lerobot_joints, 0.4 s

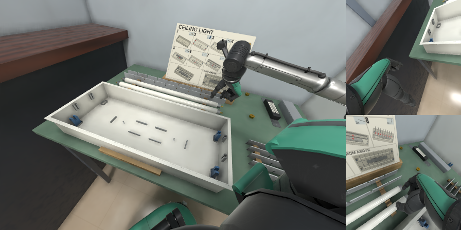R joints 91 99 -75 128 65 -101 137, 395 -467 129, 33 9 -94, -25 -95 -18, 25, tips 15 19 125, 15 75 125, 6 43 74, -10 40 66, -21 39 60. L joints 29 45 3 132 46 -104 27, 461 285 141, 0 0 -100, -100 0 0, 96, tips 15 12 123, 21 -106 124, 4 -106 125, -13 -107 122, -28 -104 102. Torso joints 199. Base. Head -32 37. Camera 151 -46 427, 56 -42 -72, -52 -85 9
{"right_j1.pos": 91.4, "right_j2.pos": 99.5, "right_j3.pos": -75.2, "right_j4.pos": 128.0, "right_j5.pos": 64.9, "right_j6.pos": -101.5, "right_j7.pos": 136.9, "right_grip.pos": 26, "right_thumb_x.pos": 15.2, "right_thumb_y.pos": 19.1, "right_thumb_z.pos": 124.7, "right_index_x.pos": 15.1, "right_index_y.pos": 74.5, "right_index_z.pos": 125.4, "right_middle_x.pos": 6.0, "right_middle_y.pos": 43.4, "right_middle_z.pos": 74.3, "right_ring_x.pos": -9.6, "right_ring_y.pos": 40.2, "right_ring_z.pos": 65.6, "right_little_x.pos": -21.4, "right_little_y.pos": 38.9, "right_little_z.pos": 59.6, "left_j1.pos": 29.4, "left_j2.pos": 45.2, "left_j3.pos": 3.2, "left_j4.pos": 132.0, "left_j5.pos": 45.6, "left_j6.pos": -104.4, "left_j7.pos": 27.4, "left_grip.pos": 100, "left_thumb_x.pos": 15.0, "left_thumb_y.pos": 12.0, "left_thumb_z.pos": 123.1, "left_index_x.pos": 21.1, "left_index_y.pos": -105.7, "left_index_z.pos": 124.2, "left_middle_x.pos": 4.0, "left_middle_y.pos": -106.2, "left_middle_z.pos": 125.3, "left_ring_x.pos": -12.6, "left_ring_y.pos": -106.9, "left_ring_z.pos": 121.5, "left_little_x.pos": -28.1, "left_little_y.pos": -104.4, "left_little_z.pos": 102.2, "t1.pos": 198.9, "forward.pos": 0.0, "left.pos": 0.0, "turn_left.pos": 0.0, "pan.pos": -31.7, "tilt.pos": 37.1}

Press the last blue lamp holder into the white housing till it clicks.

{"right_j1.pos": 92.5, "right_j2.pos": 108.8, "right_j3.pos": -77.5, "right_j4.pos": 124.3, "right_j5.pos": 66.4, "right_j6.pos": -105.5, "right_j7.pos": 139.6, "right_grip.pos": 26, "right_thumb_x.pos": 15.2, "right_thumb_y.pos": 18.4, "right_thumb_z.pos": 124.7, "right_index_x.pos": 15.0, "right_index_y.pos": 73.5, "right_index_z.pos": 125.3, "right_middle_x.pos": 6.0, "right_middle_y.pos": 43.6, "right_middle_z.pos": 74.5, "right_ring_x.pos": -9.6, "right_ring_y.pos": 40.1, "right_ring_z.pos": 65.2, "right_little_x.pos": -21.3, "right_little_y.pos": 38.8, "right_little_z.pos": 59.6, "left_j1.pos": 29.3, "left_j2.pos": 45.2, "left_j3.pos": 3.2, "left_j4.pos": 132.0, "left_j5.pos": 45.5, "left_j6.pos": -104.4, "left_j7.pos": 27.4, "left_grip.pos": 100, "left_thumb_x.pos": 15.0, "left_thumb_y.pos": 12.0, "left_thumb_z.pos": 123.1, "left_index_x.pos": 21.1, "left_index_y.pos": -105.7, "left_index_z.pos": 124.2, "left_middle_x.pos": 4.0, "left_middle_y.pos": -106.2, "left_middle_z.pos": 125.3, "left_ring_x.pos": -12.6, "left_ring_y.pos": -106.9, "left_ring_z.pos": 121.5, "left_little_x.pos": -28.2, "left_little_y.pos": -104.4, "left_little_z.pos": 102.2, "t1.pos": 199.2, "forward.pos": 0.0, "left.pos": 0.0, "turn_left.pos": 0.0, "pan.pos": -31.6, "tilt.pos": 37.1}
